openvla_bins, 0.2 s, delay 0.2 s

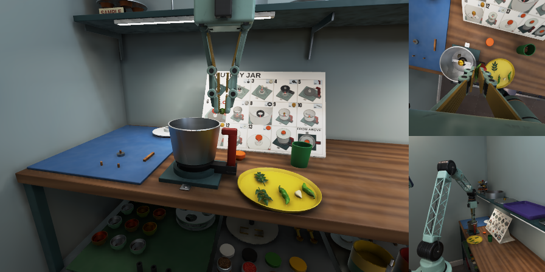R 43 -79 484, 0 95 31, 99 4 -14, 12. Camera 266, 1 -95 -30

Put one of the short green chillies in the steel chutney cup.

106 140 138 128 128 128 17
